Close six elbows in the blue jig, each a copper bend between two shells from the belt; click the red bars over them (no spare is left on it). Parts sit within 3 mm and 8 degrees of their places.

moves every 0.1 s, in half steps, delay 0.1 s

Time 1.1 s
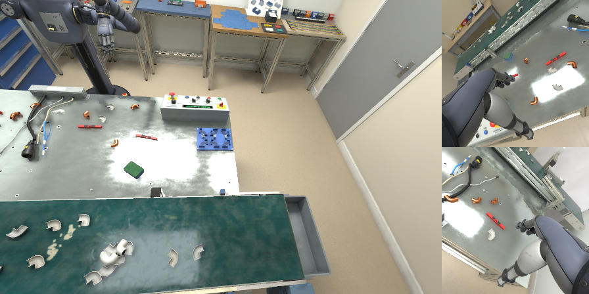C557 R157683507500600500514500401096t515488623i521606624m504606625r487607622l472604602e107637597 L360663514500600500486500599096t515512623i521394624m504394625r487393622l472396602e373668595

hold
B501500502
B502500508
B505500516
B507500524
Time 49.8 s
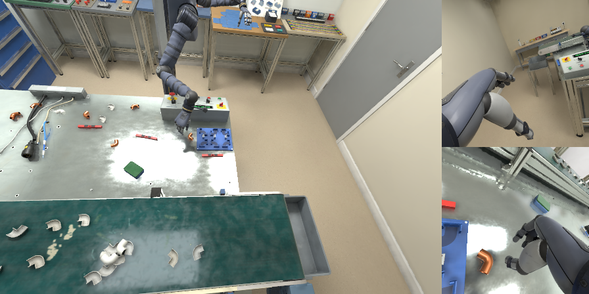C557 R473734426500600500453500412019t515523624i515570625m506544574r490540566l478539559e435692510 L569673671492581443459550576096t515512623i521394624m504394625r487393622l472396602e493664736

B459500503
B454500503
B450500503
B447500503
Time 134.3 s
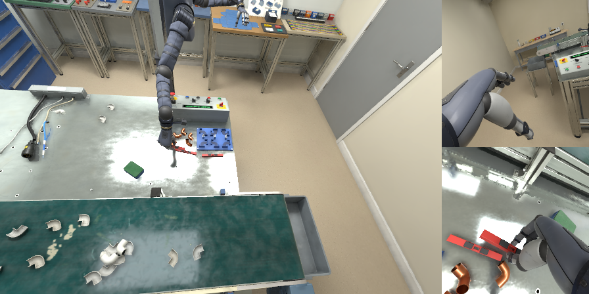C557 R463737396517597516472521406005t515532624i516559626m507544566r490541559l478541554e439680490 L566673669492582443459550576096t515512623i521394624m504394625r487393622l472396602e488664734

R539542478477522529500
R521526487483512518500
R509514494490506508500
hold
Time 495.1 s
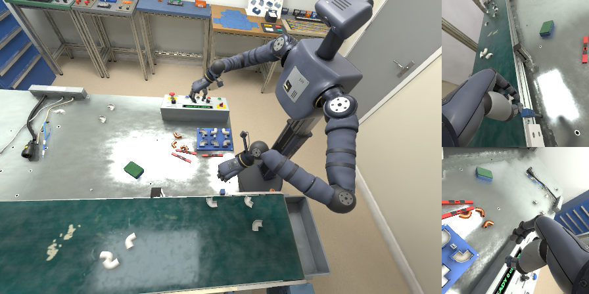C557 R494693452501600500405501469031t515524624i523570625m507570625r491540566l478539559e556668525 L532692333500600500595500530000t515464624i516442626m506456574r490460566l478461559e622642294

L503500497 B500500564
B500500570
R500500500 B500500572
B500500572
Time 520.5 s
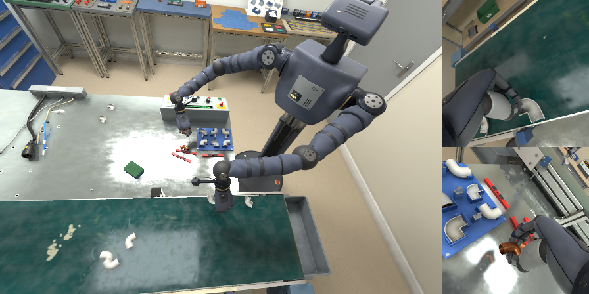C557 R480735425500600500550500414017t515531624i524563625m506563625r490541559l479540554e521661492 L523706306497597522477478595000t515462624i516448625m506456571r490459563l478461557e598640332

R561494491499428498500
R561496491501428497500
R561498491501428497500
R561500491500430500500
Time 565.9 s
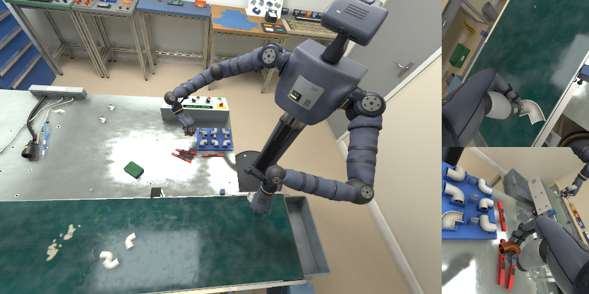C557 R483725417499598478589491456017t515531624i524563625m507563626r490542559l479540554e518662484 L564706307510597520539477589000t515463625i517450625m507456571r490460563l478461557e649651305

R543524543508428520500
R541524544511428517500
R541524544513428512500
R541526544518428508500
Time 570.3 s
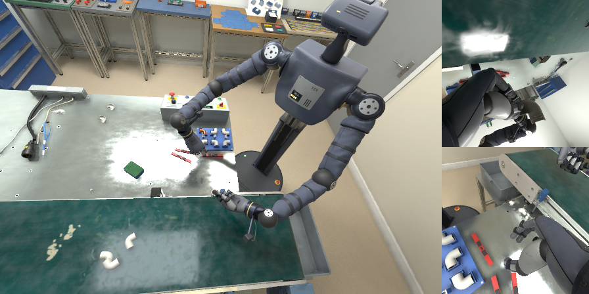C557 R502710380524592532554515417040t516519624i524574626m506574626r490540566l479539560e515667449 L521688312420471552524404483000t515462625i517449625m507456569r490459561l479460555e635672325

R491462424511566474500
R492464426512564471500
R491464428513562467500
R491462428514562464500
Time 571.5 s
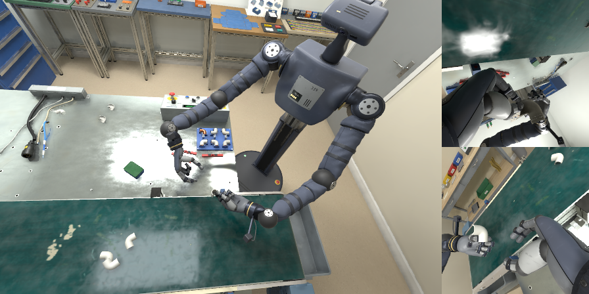C557 R500683329590527465456551426040t516519624i524574626m506574626r490540566l479539560e521664424 L521688312420471552524404483000t515462625i517449625m507456569r490459561l479460555e635672325

R500480463505526470500
R500488478503516481500
R499494492
R499500498
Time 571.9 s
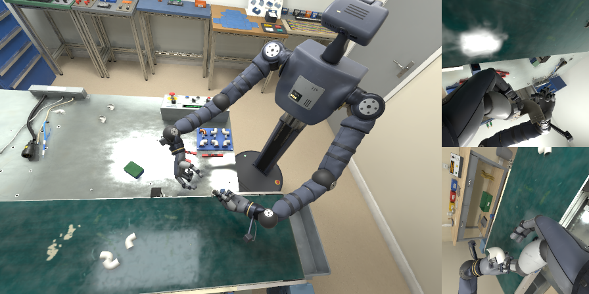C557 R499679320585508448456565438040t516519624i524574626m506574626r490540566l479539560e523664421 L521688311420471552524404483000t515462625i517449625m507456569r490459561l479460555e635672325

hold
hold
R506498498500498500500 L497502508509496501500
R513498495501496502500 L490504517517492504500
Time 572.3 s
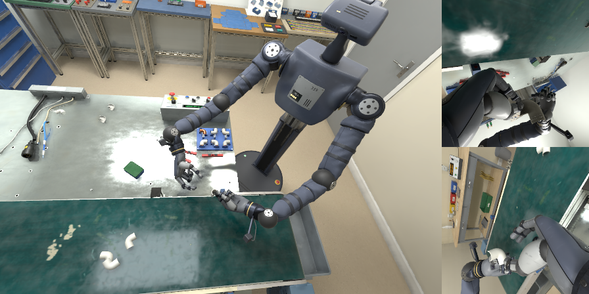C557 R499679319585507447456565438040t516519624i524574626m506574626r490540566l479539560e523664420 L521688312420471552524404483000t515462625i517449625m507456569r490459561l479460555e635672325

R527500487 L477498522t501495499
R535502479 L468490522
R531504481 L470486516m500500501r500500501
R521504487 L481492512502500499500i500501500l500500501
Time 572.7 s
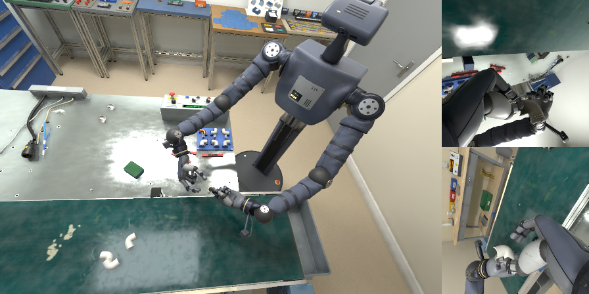C557 R504679317586508449457565438040t516519624i524574626m506574626r490540566l479539560e525666419 L516687315418465546527406477000t515462625i517449625m507456569r490459561l479460555e632674328

R514502492 L488496507
R509500496t499504500i500495500m500495500 L493496505
R506500498t499505500m500494500 L497496503
Ri500494500m500494500 L496498501
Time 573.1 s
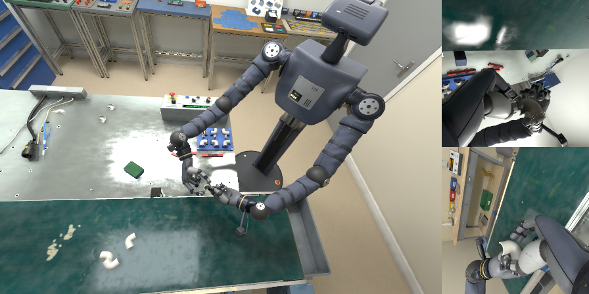C557 R508679315586508449457565438038t515520624i524573626m506573626r490540566l479539560e527667419 L513685317418465546526407476000t515461625i516447626m507456569r490459562l479460556e630673329

Rt500504500i500494500m500494500 L498498501
Rt500504500
Rt500504500
Rt500501500m500498499
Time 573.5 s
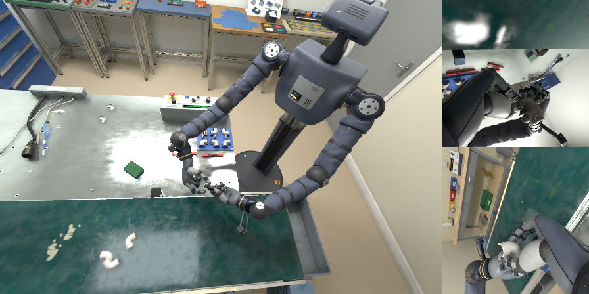C557 R508679314586508449457565438025t515526624i524565626m506566626r490540566l479539560e527667419 L512685318418465546526407476000t515461625i516447626m507456569r490459562l478460556e629673329

Rr500500499l500500498
Rt501503499i500497499m500496499r500500498
Rm500497499r500500498l500500498
Rr500500498
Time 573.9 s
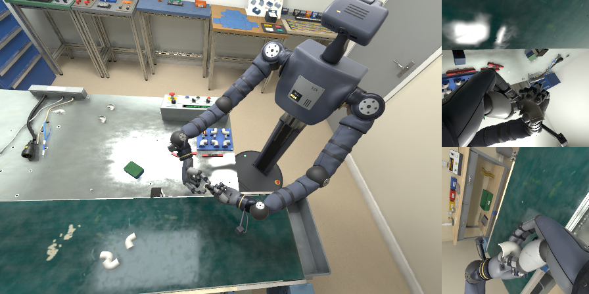C557 R508679314585508449457565438024t515526624i524565625m506565626r490540565l478539558e527667419 L513685318418465546526407476000t515461625i516447626m507456569r490459562l478460556e629673329

Rl501500499 Lt500498499i500502499
Lt500499500i500501500
Lt500501500i500499500
Lt501502500i500498500
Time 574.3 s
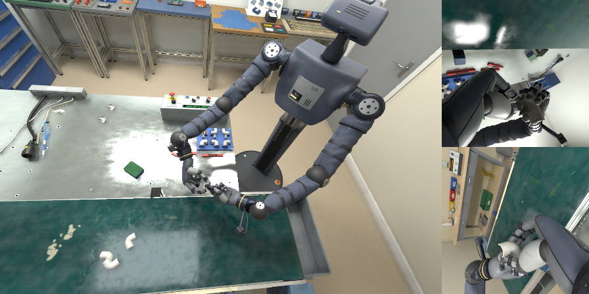C557 R508679314585508449457565438023t515526624i524564625m506564625r490540563l479539557e527667419 L513685318418465546526407476000t515462625i516447626m507456569r490459562l478460556e629673329

Lt500503500i499496500
L500500500t500503500i499496500
hold
Lt500499500i500498500m500500502r500500502l500500502
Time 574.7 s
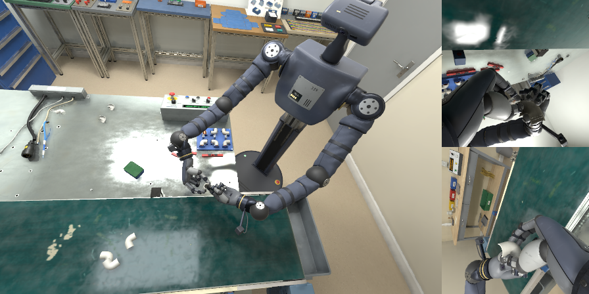C557 R508679314585508449457565438023t515526624i524564625m506564625r490540563l479539557e527667419 L513685317418465546526406476000t515465625i516444626m507456569r490459562l478460556e629673329

hold
R498500501 L502500499m500500502r500500502
R493498505 L507502497m500500502r500500502l500500501
R485496510 L518506491
R474496517 L526510485m500500502l501500501
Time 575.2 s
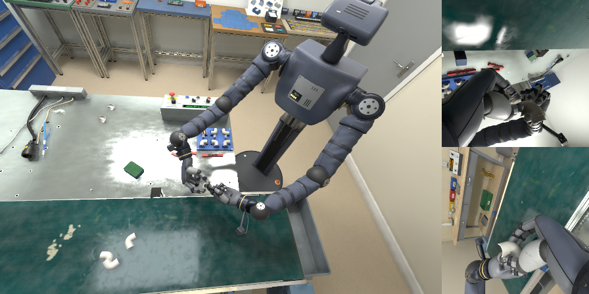C557 R507679315585508449457565438023t515526624i524564625m506564625r490540563l479539557e527667419 L514686317418465546526407476000t515464625i516442626m507456573r490459565l478460558e630673328

R465496521 L533516480r500501501
R462496524 L536516481
R476494527499496507500e481490516 L523510488
R493490531497490514500 L509502496
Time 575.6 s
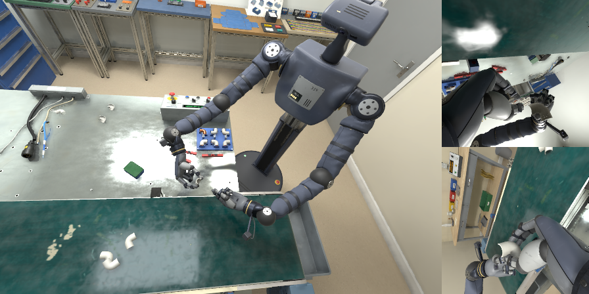C557 R500678320586508449456565438023t515526624i524564625m506564625r490540563l479539557e523664420 L521689313418465546526406476000t515464625i516442626m507456574r490460566l479460559e635675328

R499482552494482528500
R499474574491476542500
R499474593489468554500
R502476607489460558500
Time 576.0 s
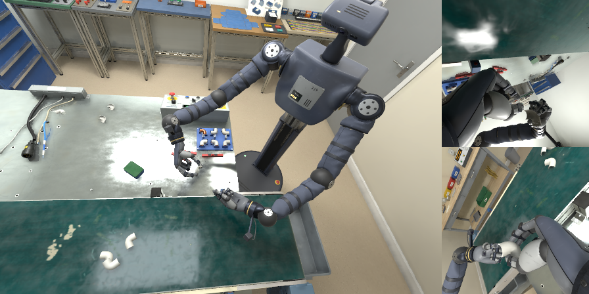C557 R499675333587529461451549428023t515526624i524564625m506564625r490540563l479539557e520665429 L521689313418465546526407476000t515464625i516442626m507456574r490460566l479460559e636675327

R504480611491454558500
R504484611492450555500t499503500m500499500 L500500500
R506486610492446551500
R507488609492444549500
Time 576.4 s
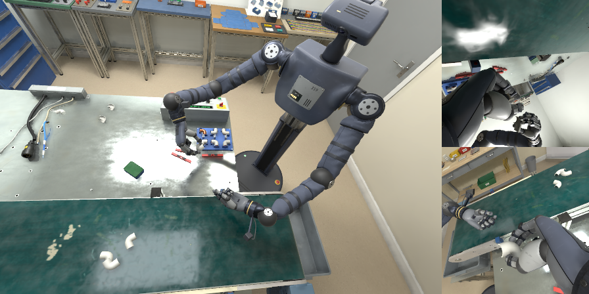C557 R499672359576564487464524410023t515526624i524564625m506564625r490540563l479539557e515665446 L521689313418465546526407476000t515464625i516442626m507456574r490460566l479460559e636675327

R508490611493442546500
R508490611494440543500
R509492608494436539500e486470572
R509496608496432534500e485456580
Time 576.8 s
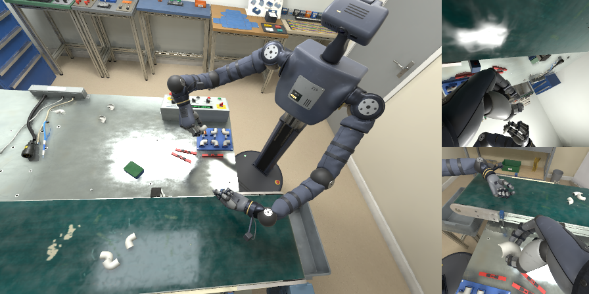C557 R500671384548587511501512401023t514526625i524564625m506564626r490540563l479539557e512662462 L521689313418465546526407476000t515464625i516442626m507456574r490460566l479460559e636675327

R511498608497432529500e487444585
R510498606495430526500e493442585
R512508605494428522500e501442584
R513522601494428517500e510450578
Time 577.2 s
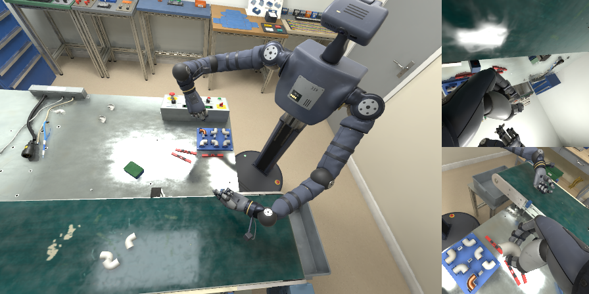C557 R501671408517595525548514414023t514526625i524564625m506564626r490540563l479539557e509650480 L521689313418465546526407476000t515464625i516442626m507456574r490460566l479460559e636675327

R511546591494428513500
R509566576496426510500
R508582557494426507500
R508594542495426504500
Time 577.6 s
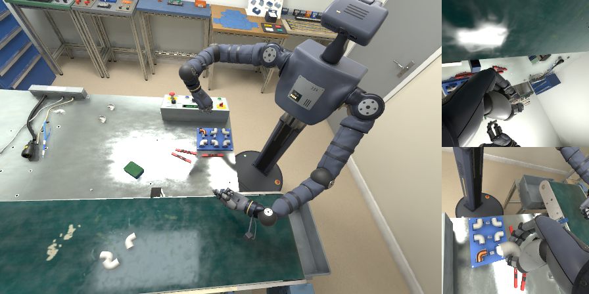C557 R502683427492597523585518451023t514526625i524564625m506564626r490540563l479539557e512643495 L521689313418465546526407476000t515464625i516442626m507456574r490460566l479460559e636675327

R508598531496426500500
R506600526496426495500
R505600524495426493500
R505598524494426491500
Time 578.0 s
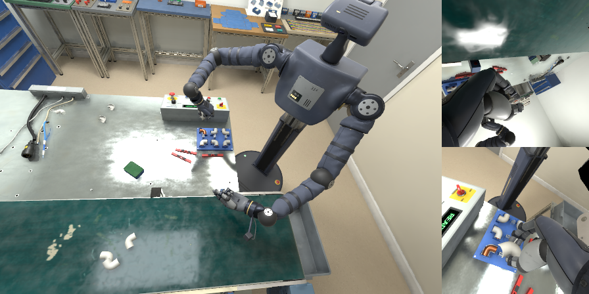C557 R504705434484598512599516504023t514526625i524564625m506564626r490540563l479539557e515648495 L521689313418465546526407476000t515464625i516442626m507456574r490460566l479460559e636675327

R505598524496428484500t501503499e500522478 L500500500
R505598522496430480500e497522471
R501588519497436482500
R502574516498446484500
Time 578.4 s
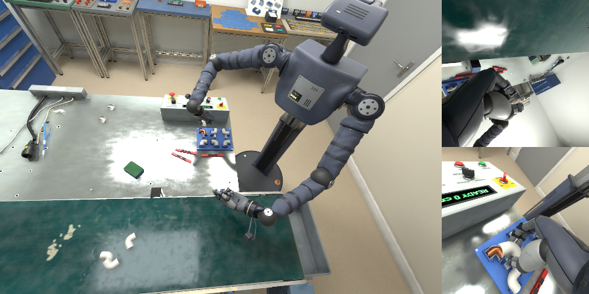C557 R505727438493600502583505555023t515527624i524564625m506564626r490540563l479539557e516654490 L521689313418465546526407476000t515464625i516442626m507456574r490460566l479460559e636675327

R503550512499462487500e500514478
R502530506500476494500e495500487
R501514502499488498500e493496494
hold
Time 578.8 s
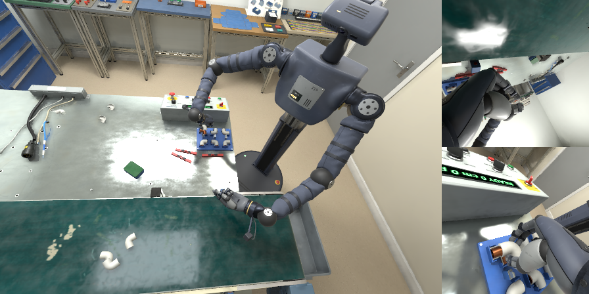C557 R505737440500600500566500575023t515527624i524564625m506564626r490540563l479539557e516658486 L521689313418465546526407476000t515464625i516442626m507456574r490460566l479460559e636675327

hold
hold
R501516502499500507500
R501532502497500514500
R501534502497500510500
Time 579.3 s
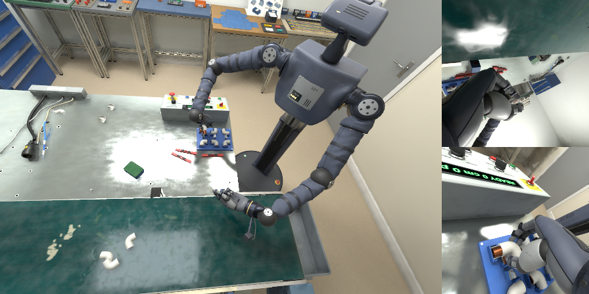C557 R505739441498600500566502575023t515526624i524564625m506564626r490540563l479539557e515658486 L521689313418465546526407476000t515464625i516442626m507456574r490460566l479460559e636675327

R501526502
R500520500
R500514500
R500510500
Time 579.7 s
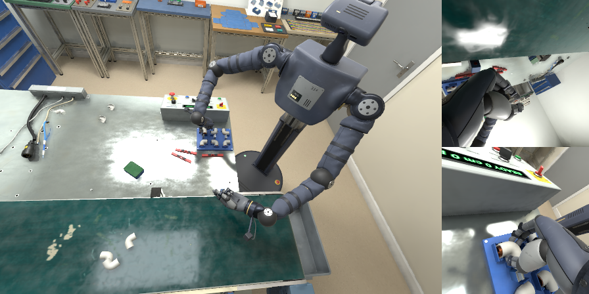C557 R505745441494600498566505575023t515526624i524564625m506564626r490540563l479539557e517660485 L521689313418465546526407476000t515464625i516442626m507456574r490460566l479460559e636675327

R502508499t500502500
Rt500501500i500499500m500499500
R500500500t500499500i500501500m500501500
Rt500498500i500502500m500503500
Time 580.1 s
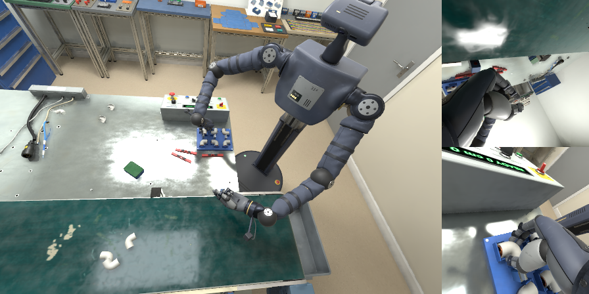C557 R505747441494600498566505575023t515526624i524564625m506564626r490540563l479539557e517661484 L521689313418465546526407476000t515464625i516442626m507456574r490460566l479460559e636675327

Rt500496500i500504500m500504500
hold
hold
Rt499497500
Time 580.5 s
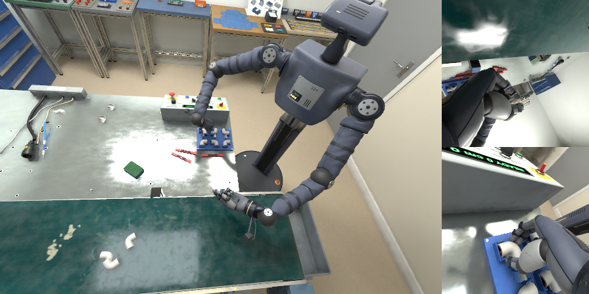C557 R505747441494600498566505575028t515525624i524568625m506568626r490540563l479539557e517661484 L521689313418465546526407476000t515464625i516442626m507456574r490460566l479460559e636675327

R499498498t499496500
R499488498
R499474498t499496500
R500462500t500499500i500501500m500502500r500500501
R501454502t500502500r500500502l500500501
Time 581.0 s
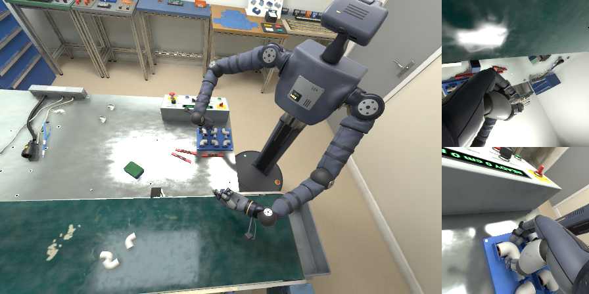C557 R505744440494600498566505575032t515521624i524568625m506569626r490540563l479539557e516660485 L521689313418465546526407476000t515464625i516442626m507456574r490460566l479460559e636675327

R501456502l500500502
R500466500r500500502
R502482499500500500500i500501500
Rl500500501
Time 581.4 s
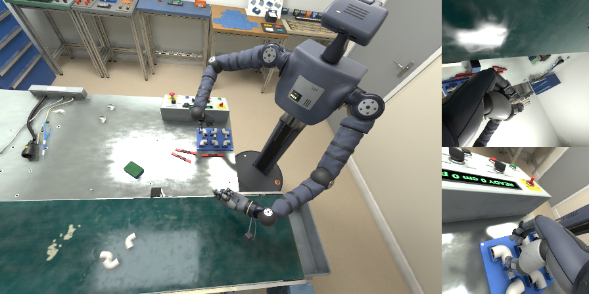C557 R505735441494600498566505575032t515523624i524569625m506570626r490540565l479539559e515655488 L521689313418465546526407476000t515464625i516442626m507456574r490460566l479460559e636675327

hold
hold
Rm500499499
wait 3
R502500495499506503500m500501500
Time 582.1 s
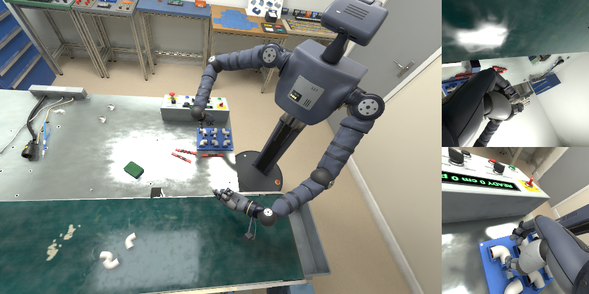C557 R505734441494600498566506575032t515523624i524570625m506569625r490540566l479539559e515655488 L521689313418465546526407476000t515464625i516442626m507456574r490460566l479460559e636675327

R504500488497516508500
R510500477495530515500
R513500467494542522500
R515500457490552523500
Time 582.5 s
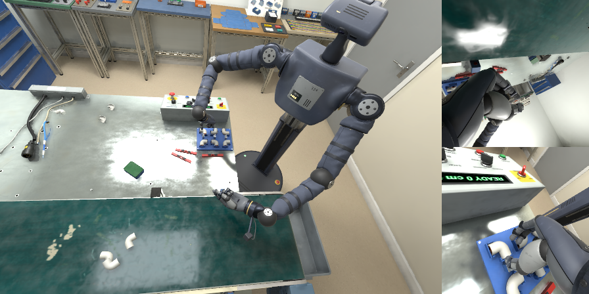C557 R506734437485599497577513563032t515523624i524570625m506570625r490540566l479539559e515656489 L521689313418465546526407476000t515464625i516442626m507456574r490460566l479460559e636675327

R519500451487560522500
R521502451487566520500
R522502452487568516500
R520500453486568512500
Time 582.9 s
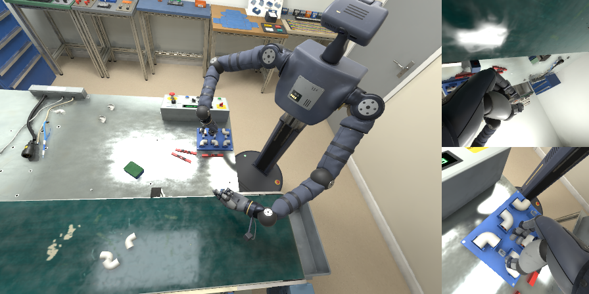C557 R510734426468595500593531520032t515523624i524570625m506570625r490540566l479539559e518658490 L521689313418465546526407476000t515464625i516442626m507456574r490460566l479460559e636675327

R520498453486568508500
R521500455486568502500
R521500455485568500500
R519500456484568498500
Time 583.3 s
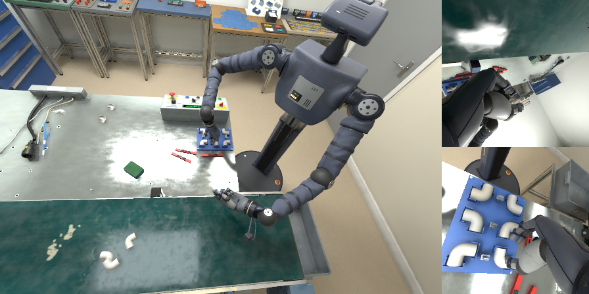C557 R514734416466594508588535467032t515523624i524570625m506570625r490540566l479539559e521661491 L521689313418465546526407476000t515464625i516442626m507456574r490460566l479460559e636675327

R517502456483568494500
R515508457483566490500
R514512460482566488500
R512518461481566484500
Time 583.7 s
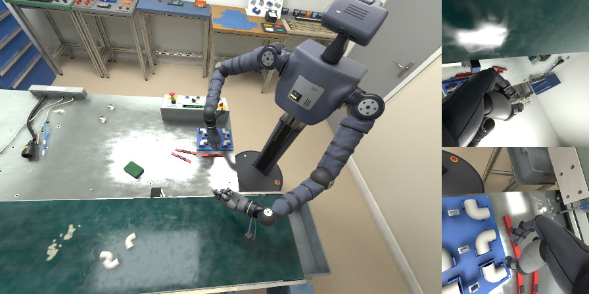C557 R518736407477597512561523424032t515523624i524570625m506570625r490540566l479539559e526666493 L521689313418465546526407476000t515464625i516442626m507456574r490460566l479460559e636675327

R509522464480564482500e548538507
R507522469482558483500e549538504
R506520476485548484500e545530504
R504514483488532487500
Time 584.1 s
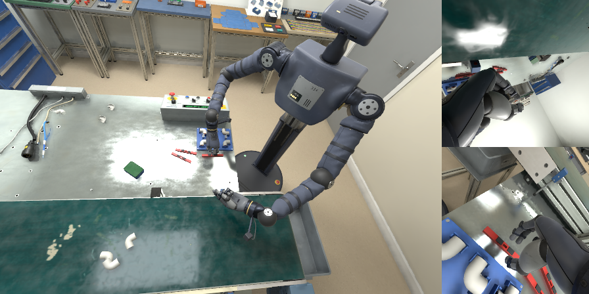C557 R521740399495600504521505402032t515523624i524570625m506570625r490540566l479539559e535674494 L521689313418465546526407476000t515464625i516442626m507456574r490460566l479460559e636675327

R503508490493520492500
R502504495
hold
hold
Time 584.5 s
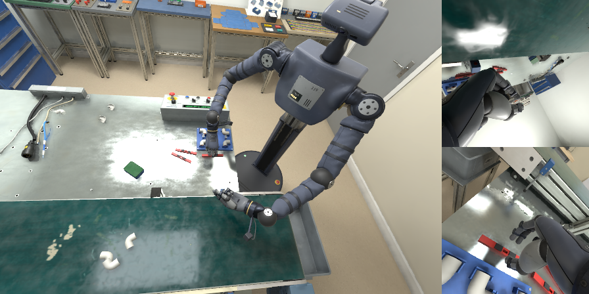C557 R521742397500600500508500400032t515523624i524570625m506570625r490540566l479539559e540677494 L521689313418465546526407476000t515464625i516442626m507456574r490460566l479460559e636675327

hold
R500504500
R500510500498502501500
R500526500
R500538500
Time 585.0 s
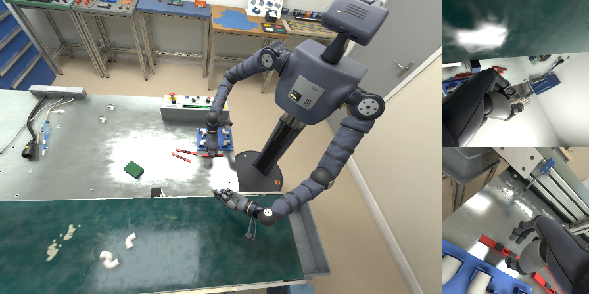C557 R521744396500600499507499400032t515523624i524570625m506570625r490540566l479539559e541677494 L521689313418465546526407476000t515464625i516442626m507456574r490460566l479460559e636675327

R500534500
R500524500
R500514500
R500508500t500503500i499496500m500497500
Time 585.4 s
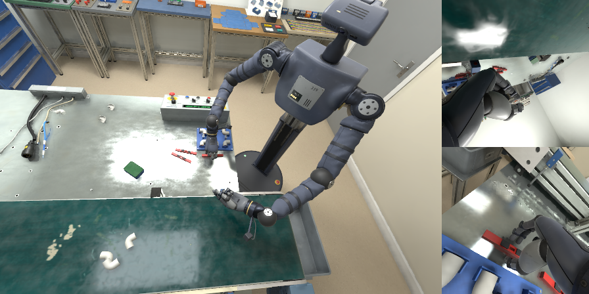C557 R521750396500600500508500400032t515523624i524570625m506570625r490540566l479539559e542679492 L521689313418465546526407476000t515464625i516442626m507456574r490460566l479460559e636675327

R500506500t500504500i499495500m500496500
Rt500504500i500495500m500496500
Rt500504500i500495500m500496500
R500500500t500503500i500495500m500496500
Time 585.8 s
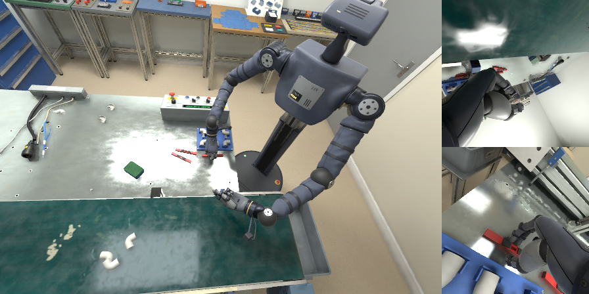C557 R521751396500600499508499400023t515527624i524565625m506566625r490540566l479539559e542680492 L521689313418465546526407476000t515464625i516442626m507456574r490460566l479460559e636675327

Rt500503500i500495500m500496500
Rt500503500i500495500m500496500
Rt500504500i500495500m500496500
R500496500500498500500t500499500i500499500m500496500
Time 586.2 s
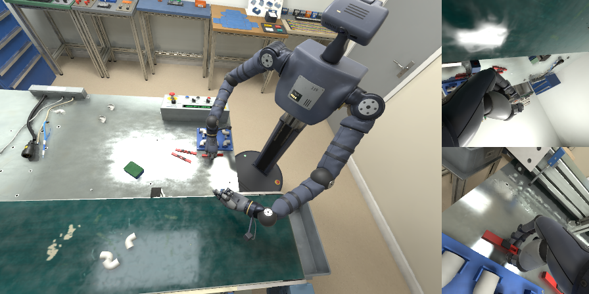C557 R521752396500600499508499400015t515530624i524559626m506561625r490540566l479539559e542680492 L521689313418465546526407476000t515464625i516442626m507456574r490460566l479460559e636675327

R499476503500492500500m500496500
R497452508500482500500t501508498i499495498m500498499
R490438519500458500500t502525491i498487495m500492495r500500498l500500498
R486434529502434499500t504538483i496481492m499486492r500500497e437450504
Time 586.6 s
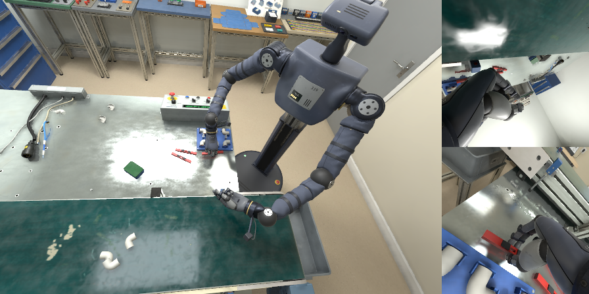C557 R521744398500600499519500402012t515531624i524558625m506558625r490540566l479539559e539677493 L521689313418465546526407476000t515464625i516442626m507456574r490460566l479460559e636675327

R479436539502424499500t505540480i495479490m499482490l501500497
R477442544499422498500r500500497
R472454552499422498500t506538480r500500497l501501498
R468470560500422500500i491482492r500500497l500500498
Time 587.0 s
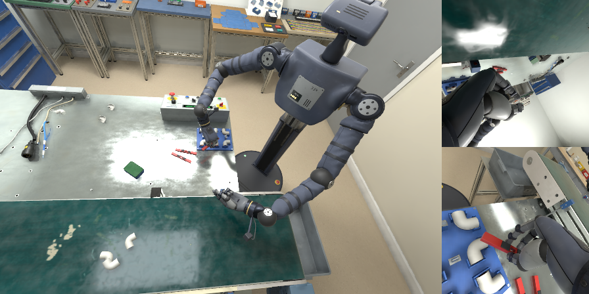C557 R516731407499600500569500428010t514531624i529554624m500557624r490540562l479539556e526666493 L521689313418465546526407476000t515464625i516442626m507456574r490460566l479460559e636675327

R466488565502422499500r500500497l500500498
R465504568502424499500
R468514560502430499500i495477489r500501498l500501498
R473516552502440499500
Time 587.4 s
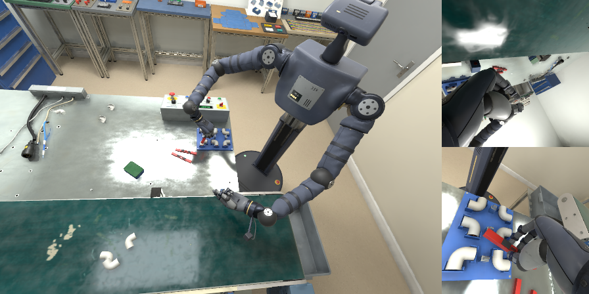C557 R509730421499600499597501477009t515534624i523559626m500557624r491540559l479540554e520661490 L521689313418465546526407476000t515464625i516442626m507456574r490460566l479460559e636675327

R482512535502458499500
R489508522502474499500t504537481i496475488m505483490r499501498l500501498
R496504510502488499500
hold
